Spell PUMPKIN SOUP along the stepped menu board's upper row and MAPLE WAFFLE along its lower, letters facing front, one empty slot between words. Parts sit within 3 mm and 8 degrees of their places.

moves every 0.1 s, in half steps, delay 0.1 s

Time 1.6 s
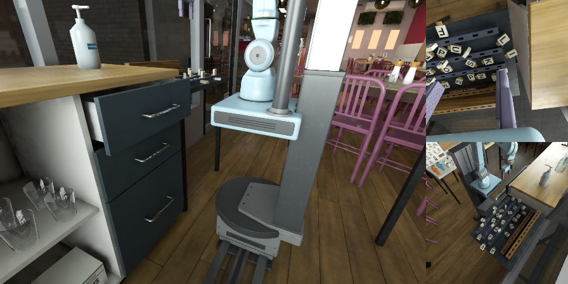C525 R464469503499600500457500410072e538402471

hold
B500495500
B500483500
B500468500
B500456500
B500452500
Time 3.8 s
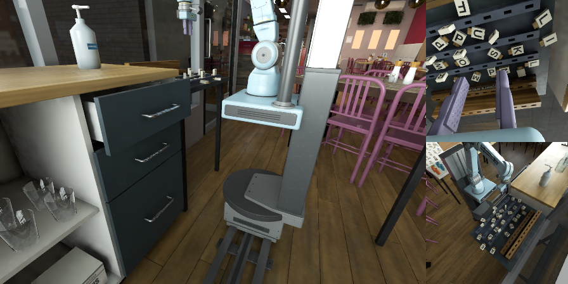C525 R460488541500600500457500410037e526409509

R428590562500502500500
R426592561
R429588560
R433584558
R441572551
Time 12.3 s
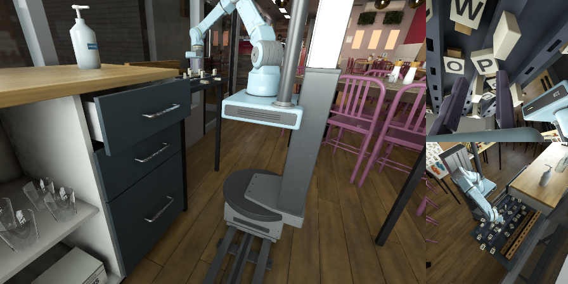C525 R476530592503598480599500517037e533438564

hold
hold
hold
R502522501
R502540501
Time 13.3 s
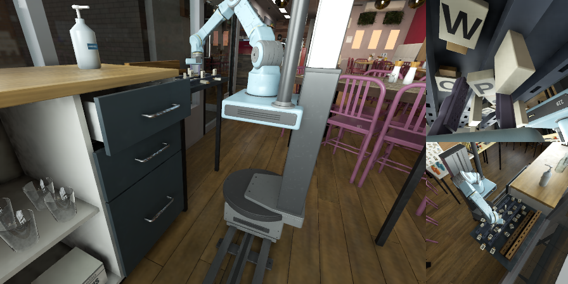C525 R476539591503598480599501516037e532442567

hold
hold
hold
hold
R500500500500500500490
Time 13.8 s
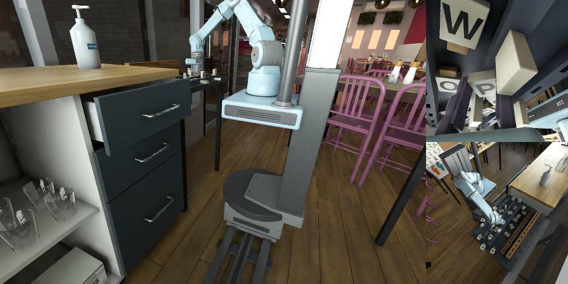C525 R476539591503598480599501516031e531442567

hold
hold
R500494500
R500484500
R500464500
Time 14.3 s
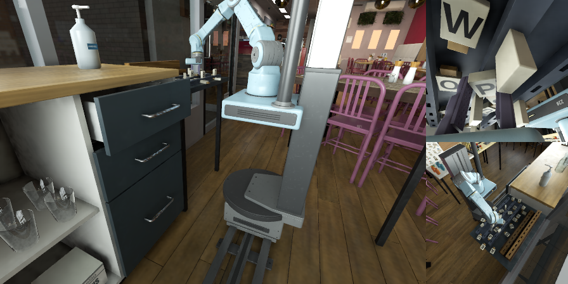C525 R476538591503598480599501516031e532441567

R498450499
R492450498502500504500
R484462495508496510500
R461474488523490523500
R435482480538486534500e509462466
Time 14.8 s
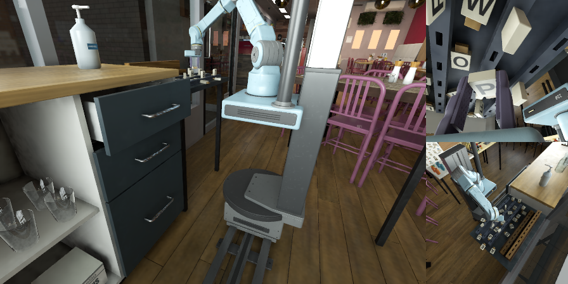C525 R469526589491599493597510522031e534433561

R421484476545484538500e500464461
R419484475546484539500
R427482475541484536500
R447486480528488526500
R467492489517494515500
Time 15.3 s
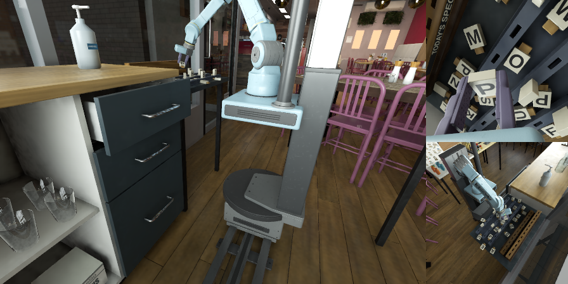C525 R451522584462590523587527541031e530425548

R475494492513496510500
R477494491513496510500
R477494491513496510500
R476494493514494508500
R476494493514494508500
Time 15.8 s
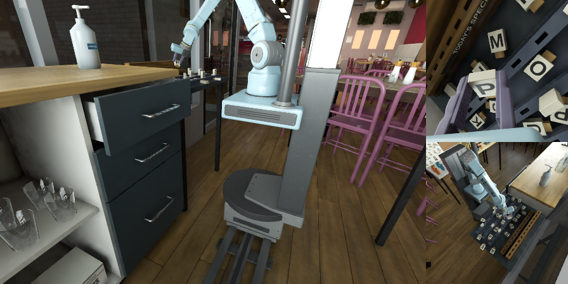C525 R445520582454583531583529547031e521422538

R477496491511496509500
R476494490511496509500
R474494489513496510500
R470492487514496511500e442504426
R469490489515494509500
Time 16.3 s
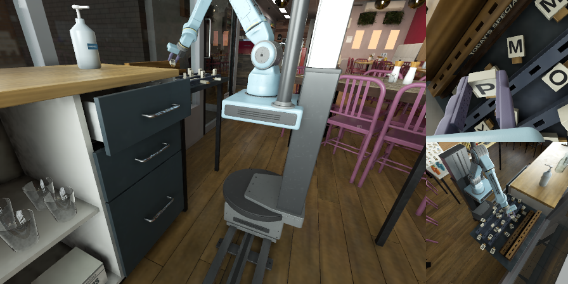C525 R437518578444573538578530555031e508421521

R470490491515494509500
R471492490515496509500e461512453
R470492487515496509500e466514459
R469492489515494509500
R450488482522490513500
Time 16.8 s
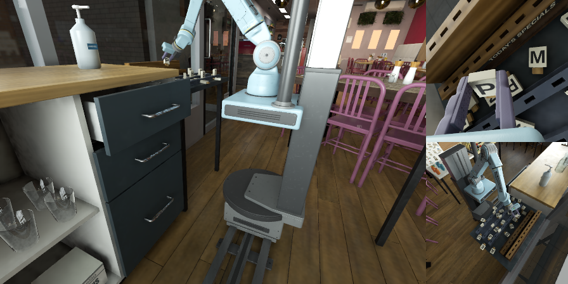C525 R430516576437563544573529563031e498424509

R427480470534486518500
R411476461540484519500
R404472459542482520500
R397472454540478519500e445560437
R394474451537478515500e453556451
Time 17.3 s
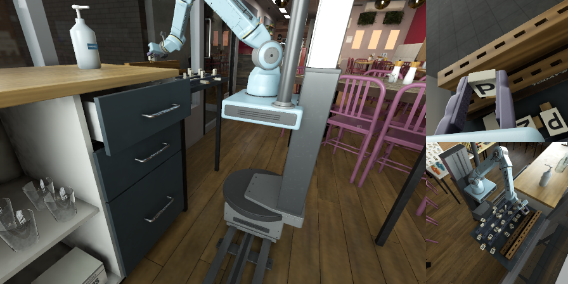C525 R405509565420534550556514581031e481438489

R403476456532480510500
R419480461525480505500
R440490471517484503500
R463500487
R479510499502498501500
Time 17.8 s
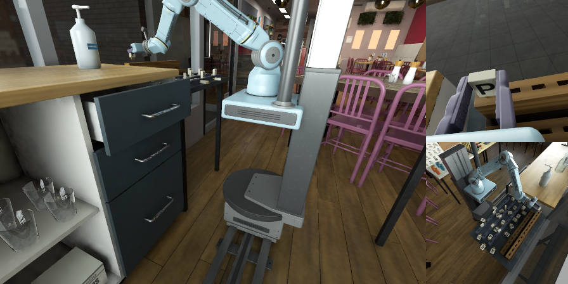C525 R386505556412520543543499590031e474448483

R491510504
R493508503
hold
hold
hold
R500504500
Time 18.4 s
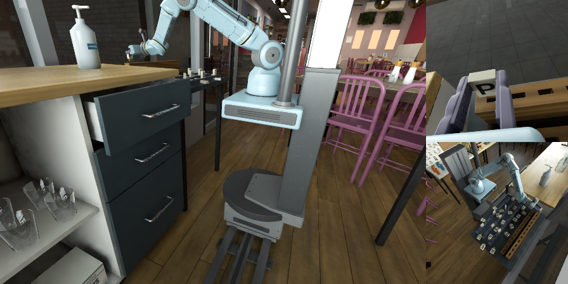C525 R384507557412520542543499590031e473450483

R499508497501498498500
R499512497
R500512500
R500512500
R500512500
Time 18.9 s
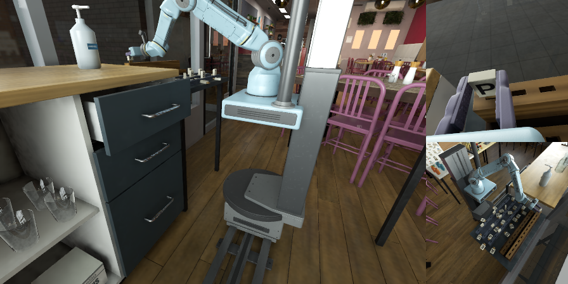C525 R384509556411520542542499591031e472452483

R500512500
R500512500
R500510500
R500508500
R500506500500500500510
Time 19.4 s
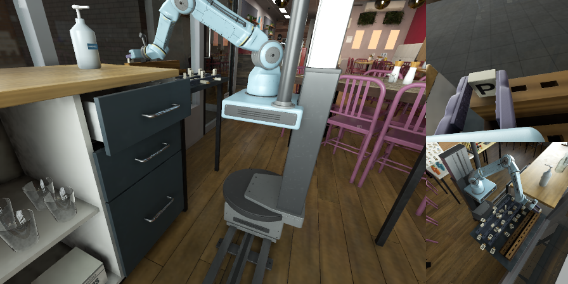C525 R384512556411520542542499591031e471454483

R500502500500500500506
hold
hold
hold
hold
R505498499
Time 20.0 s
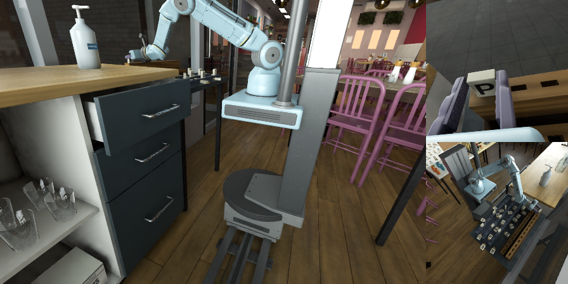C525 R384513556411520542542499591037e470454483

R512494496
R517492494
R524492496497498501500
R525494505489496503500
R525498517479496504500
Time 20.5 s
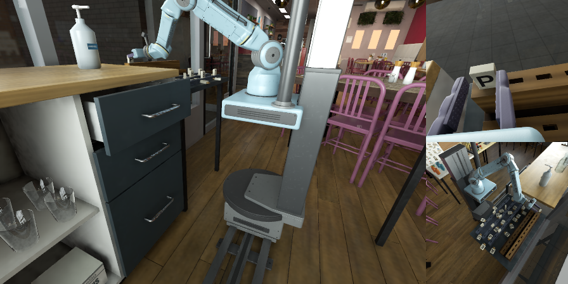C525 R389511556411521540541502591037e473449484

R532502528467494501500
R543502537459490499500
R549502543456488492500
R550504544455488485500
R548504540461490479500
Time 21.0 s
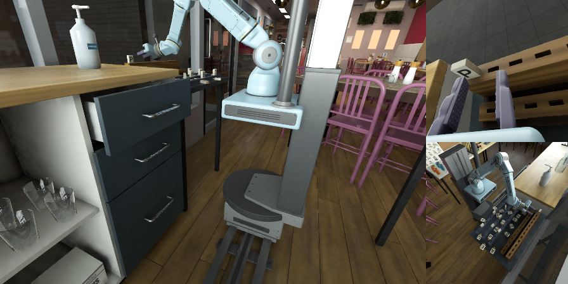C525 R401512566410537522535534587037e484437507

R546504539468492476500e536478557
R544510536473494472500e516494531
R546516537474496466500e505502522
R546522537474498461500e502508524
R547530538475502457500e495516527
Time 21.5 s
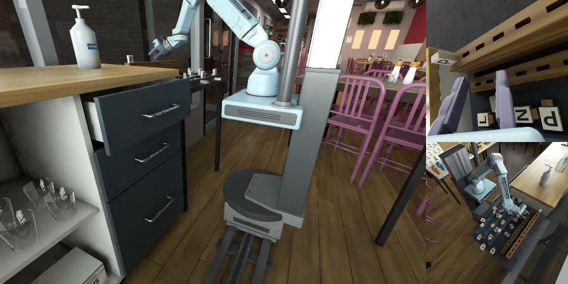C525 R413515576424565504543546578037e489435518

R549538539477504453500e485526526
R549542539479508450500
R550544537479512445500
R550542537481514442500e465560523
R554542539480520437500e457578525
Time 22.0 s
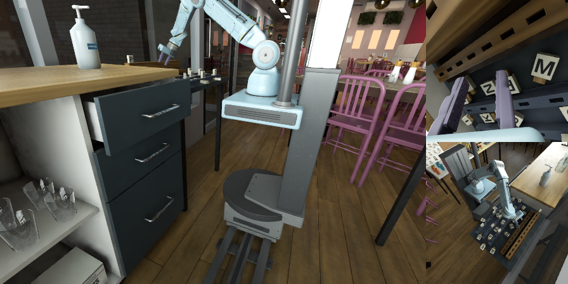C525 R427526586463593492569533565037e482446525

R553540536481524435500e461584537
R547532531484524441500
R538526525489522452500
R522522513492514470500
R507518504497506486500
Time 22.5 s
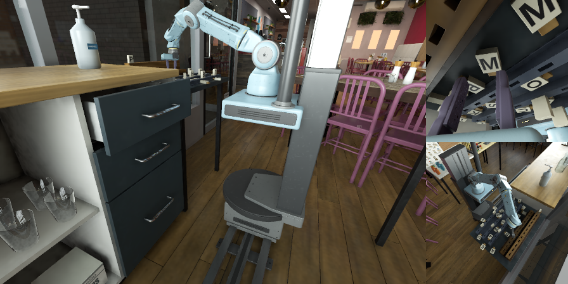C525 R438535594508598482588502547037e476465536

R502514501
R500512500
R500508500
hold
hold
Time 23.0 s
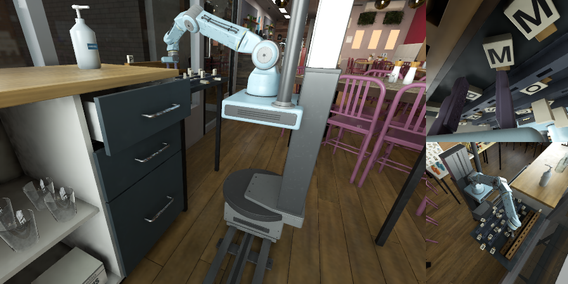C525 R439537594509598481589500546037e475466536

hold
R507502516505502503500
R514506532510504506500
R514506539512504507500
R512506535511504504500
R508504521
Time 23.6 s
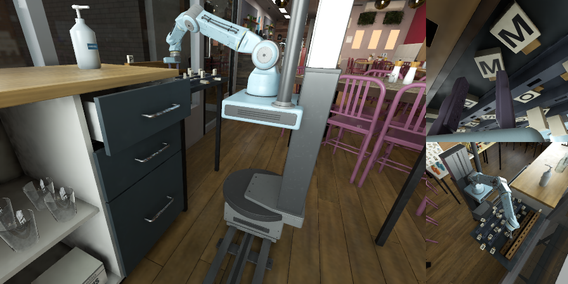C525 R441538601505599488590501544037e476466537

R503500507502500501500
hold
hold
hold
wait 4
R499518497
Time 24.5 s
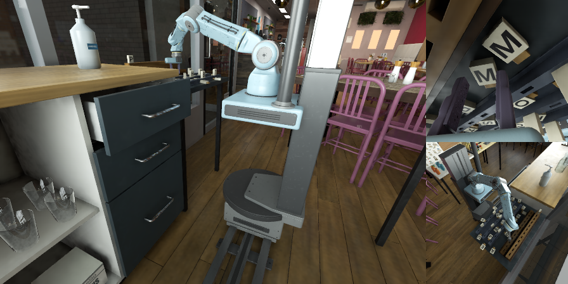C525 R442539602504599490590501543037e476466537

R499532497
R498530499
R498516499
R498508499
R498504499500500500487
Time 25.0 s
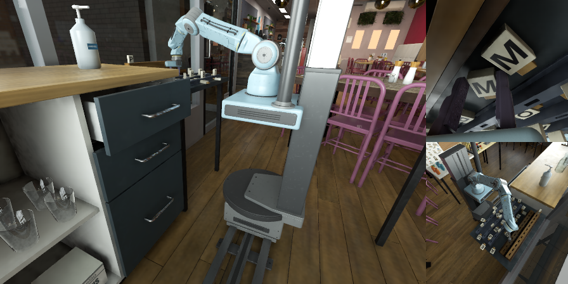C525 R441544602504599490590501543037e475469537

hold
hold
R500500500
hold
hold
